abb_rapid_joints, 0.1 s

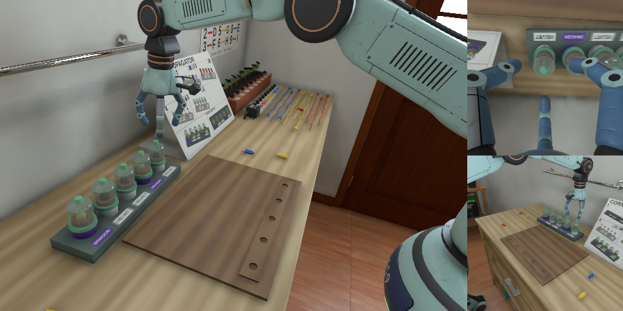R joints 11 56 44 1 71 -74, 669 -127 166, 4 -1 -100, 46 89 1, 70, tips 0 -43 147, 38 21 147, -38 22 147. Torso joints 292. Base. Camera 279 454 481, 26 -83 -49, -93 -35 11
MoveAbsJ [10.7,55.8,44.1,1.3,71.4,-73.7], vmax, fine, tool0;
g_MoveTo 70.4;
Set_thumb [0.0,-42.7,146.6];
Set_index [37.7,21.3,146.7];
Set_middle [-37.8,21.6,146.8];
Set_torso [292.2];
Set_base [0.0,0.0,0.0];

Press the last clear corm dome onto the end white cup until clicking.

MoveAbsJ [10.7,46.2,58.9,1.4,66.5,-73.9], vmax, fine, tool0;
g_MoveTo 69.8;
Set_thumb [0.0,-43.3,147.2];
Set_index [37.7,21.1,146.8];
Set_middle [-36.8,21.6,146.6];
